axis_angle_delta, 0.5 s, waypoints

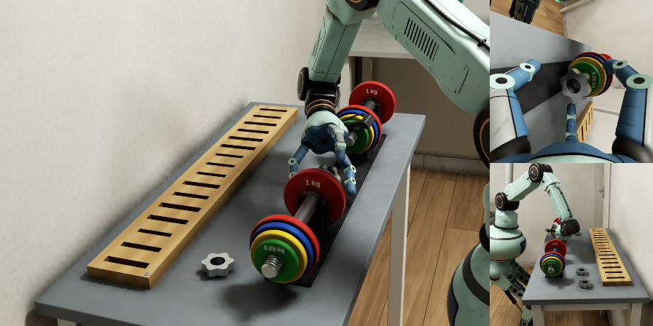R 303 -162 77, -34 84 -42, 54 54 64, 105, tips 0 -60 147, 53 30 147, -53 30 147. Base. Camera 1 927 635, 36 -83 -42, -93 -37 -6

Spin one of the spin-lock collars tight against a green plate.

position: 0.4 -0.9 4.0; rotation: 0.27 -0.96 -0.09 12.0; gripper: 10.6; thumb: 0.0 0.0 0.0; index: 0.0 0.0 0.0; middle: 0.0 0.0 0.0
base: 0.0 0.0 0.0
